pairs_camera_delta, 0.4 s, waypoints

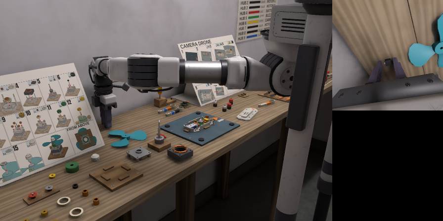R -229 47 1222, 1 93 36, 58 29 -76, 30. Base. Camera 504, 0 -93 -36

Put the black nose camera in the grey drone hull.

position x=+0 y=+0 z=+0 grip=-17
